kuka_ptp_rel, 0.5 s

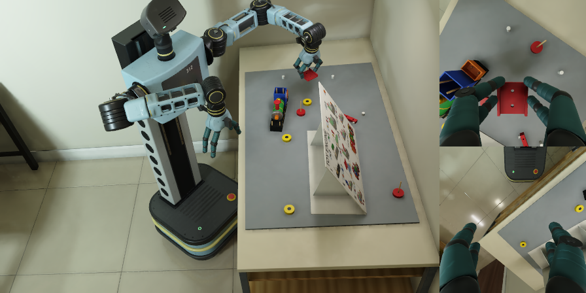R joints 136 35 -114 100 -54 89 147, 433 -130 1075, 0 0 -100, 0 100 0, 112, tips 19 -66 131, 19 66 131, -19 66 131, -19 -66 131. L joints 75 91 -71 105 -91 108 85, 347 487 930, -23 10 -97, 32 95 2, 28, tips 19 25 130, 19 -20 129, -19 -33 131, -19 32 131. Torso joints 632. Base. Camera 1274 -860 2213, -53 45 -72, 74 66 -13

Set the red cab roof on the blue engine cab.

R: PTP_REL {A1 0.00, A2 -0.07, A3 0.02, A4 -0.09, A5 0.03, A6 0.04, A7 -0.01}
L: PTP_REL {A1 -0.66, A2 4.63, A3 2.04, A4 17.43, A5 13.12, A6 -5.56, A7 45.07}
L: GRIP(27.8)
